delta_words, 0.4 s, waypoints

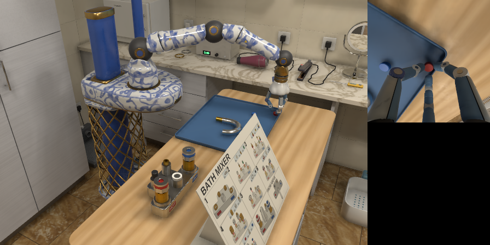R 426 773 1392, 0 100 0, 88 0 -47, 23, tips 0 -18 147, 18 10 147, -17 10 147. Base. Camera 810, -1 52 86, 100 2 0

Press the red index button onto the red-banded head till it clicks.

R down 3 close 6t500501499i496498500m503499500
